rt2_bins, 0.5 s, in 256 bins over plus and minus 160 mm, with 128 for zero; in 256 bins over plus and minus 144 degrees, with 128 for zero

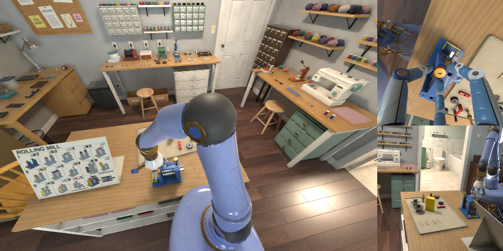R 334 246 149, 0 0 -100, 100 -1 0, 35, tips 0 -26 146, 21 13 146, -22 12 147. Base. Camera 19 137 784, 69 -12 -72, -17 -98 0

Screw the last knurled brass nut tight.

0 129 128 128 128 128 179 192 128 128 128 128 128 128 128 128 128 128 128 128
